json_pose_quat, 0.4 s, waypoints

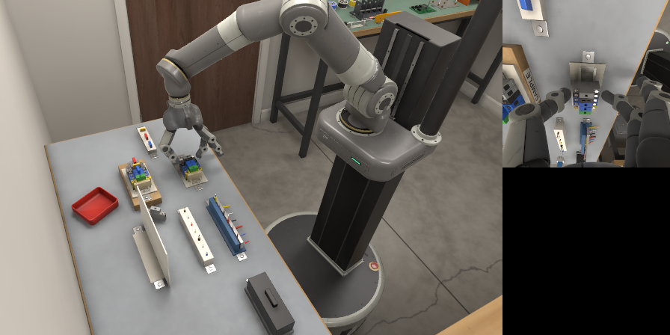R 510 -273 958, 2 20 -98, -99 17 1, 55, tips 0 -40 175, 30 96 175, 0 38 178, -30 97 175. Camera 983 539 1831, -49 -53 -70, -79 61 9
{"arm": {"position": [0.510, -0.273, 0.958], "rotation": [0.074, -0.640, 0.762, 0.069], "gripper": 0.055, "thumb": [0.000, -0.040, 0.175], "index": [0.030, 0.096, 0.175], "middle": [0.000, 0.038, 0.178], "ring": [-0.030, 0.097, 0.175]}}

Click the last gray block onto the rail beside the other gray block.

{"arm": {"position": [0.546, -0.229, 1.009], "rotation": [0.014, -0.728, 0.685, 0.012], "gripper": 0.035, "thumb": [0.000, -0.030, 0.176], "index": [0.030, 0.124, 0.156], "middle": [0.000, 0.028, 0.178], "ring": [-0.030, 0.125, 0.156]}}
